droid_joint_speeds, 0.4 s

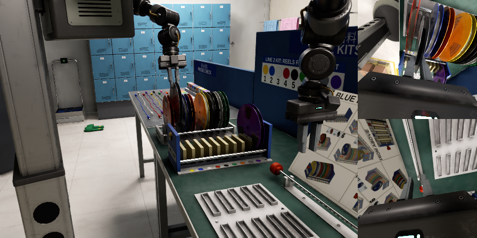R joints 84 48 -119 93 -56 -6 58, 488 -395 141, 0 0 -100, -97 24 0, 22. L joints 89 43 -112 117 -53 -1 57, 423 198 229, -8 -33 -94, 97 -24 0, 14. Torso joints 923. Base. Camera -99 -819 413, 45 85 -28, 88 -47 -3

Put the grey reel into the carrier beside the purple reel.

[0.00, 0.00, 0.00, 0.00, -0.01, 0.00, 0.00, 0.80, 0.45, -0.17, 0.24, 0.33, -0.21, 0.30, 0.65, 0.91, -0.002, 0.000, 0.000, 0.000]
